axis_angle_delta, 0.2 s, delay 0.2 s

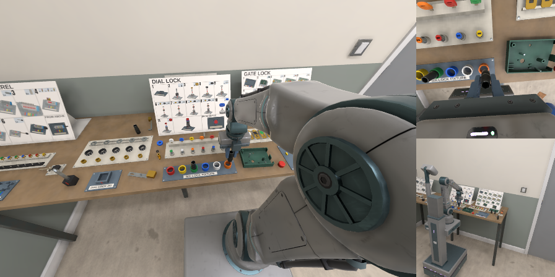R 346 4 91, 0 0 -100, 0 -100 0, 22. Base. Head -7 46. Camera 3 141 562, 69 -8 -72, -11 -99 0

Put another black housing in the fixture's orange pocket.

position: 0.1 0.6 -1.5; rotation: 0.99 -0.11 0.04 0.3; gripper: 0.0
head: 0.1 0.0
